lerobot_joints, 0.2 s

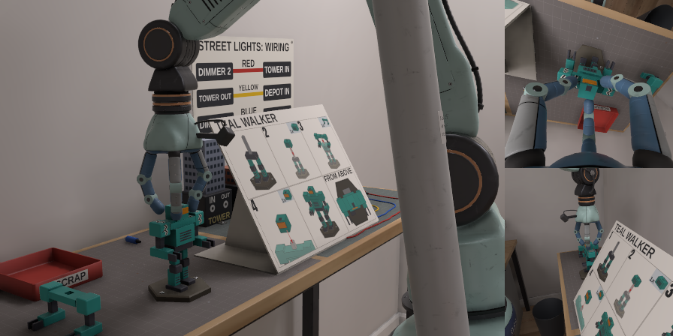R joints -17 3 116 -3 53 -57, 360 110 142, -1 0 -100, 25 97 0, 41, tips 0 -28 147, 25 14 146, -25 14 146. Torso joints 224. Base. Camera -304 788 370, 59 -79 -17, -80 -60 -1
{"j1.pos": -16.9, "j2.pos": 2.6, "j3.pos": 115.6, "j4.pos": -3.4, "j5.pos": 52.7, "j6.pos": -56.9, "grip.pos": 29, "thumb_x.pos": 0.0, "thumb_y.pos": -28.3, "thumb_z.pos": 146.6, "index_x.pos": 24.6, "index_y.pos": 14.3, "index_z.pos": 146.4, "middle_x.pos": -24.6, "middle_y.pos": 14.2, "middle_z.pos": 146.4, "t1.pos": 223.8, "forward.pos": 0.0, "left.pos": 0.0, "turn_left.pos": 0.0}

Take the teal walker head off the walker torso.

{"j1.pos": -16.8, "j2.pos": 2.3, "j3.pos": 116.2, "j4.pos": -3.4, "j5.pos": 52.4, "j6.pos": -57.0, "grip.pos": 24, "thumb_x.pos": 0.0, "thumb_y.pos": -24.3, "thumb_z.pos": 147.0, "index_x.pos": 21.3, "index_y.pos": 12.1, "index_z.pos": 146.7, "middle_x.pos": -21.3, "middle_y.pos": 12.0, "middle_z.pos": 146.7, "t1.pos": 223.8, "forward.pos": 0.0, "left.pos": 0.0, "turn_left.pos": 0.0}
